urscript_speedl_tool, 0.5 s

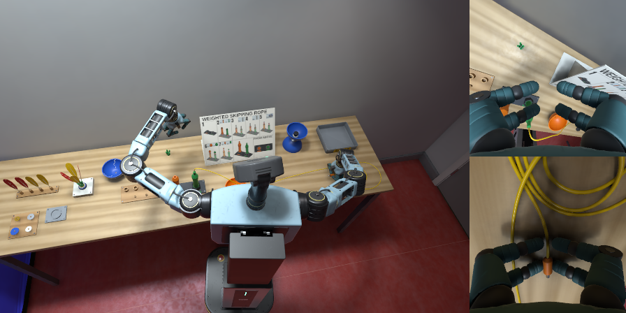R 649 1547 889, 4 100 1, 28 0 -96, 9, tips 19 -12 109, 19 13 109, -19 13 109, -19 -14 109. L -230 1239 966, 10 96 25, 79 -23 57, 21, tips 19 18 109, 19 -19 109, -19 -19 109, -19 18 109. Base. Camera 1541, 4 84 54, 100 -4 0

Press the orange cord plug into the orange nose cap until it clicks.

speedl(in_tool([0.000, 0.000, 0.000, 0.00, 0.00, 0.00]), a=5) # right
rq_move(255) # right
set_thumb([0.000, 0.015, 0.000]) # right
set_index([0.000, -0.014, 0.000]) # right
set_middle([0.000, 0.008, 0.000]) # right
set_ring([0.000, -0.008, 0.000]) # right
speedl(in_tool([0.000, 0.000, 0.000, 0.00, 0.00, 0.00]), a=5) # left
rq_move(207) # left
set_thumb([0.000, 0.000, 0.000]) # left
set_index([0.000, 0.000, 0.000]) # left
set_middle([0.000, 0.000, 0.000]) # left
set_ring([0.000, 0.000, 0.000]) # left
set_base([0.000, 0.000, 0.000])
